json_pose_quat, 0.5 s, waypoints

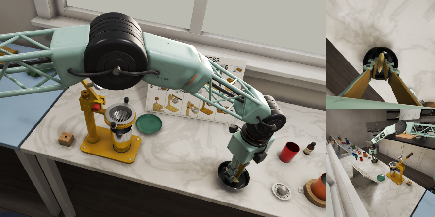R 434 -981 31, 0 0 -100, 69 -72 0, 20. Base. Camera -138 -768 879, 70 11 -71, 23 -97 8
{"arm": {"position": [0.434, -0.981, 0.031], "rotation": [0.000, -0.928, -0.372, -0.001], "gripper": 0.020}, "base": [0.000, 0.000, 0.000]}

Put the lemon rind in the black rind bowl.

{"arm": {"gripper": 0.036}}
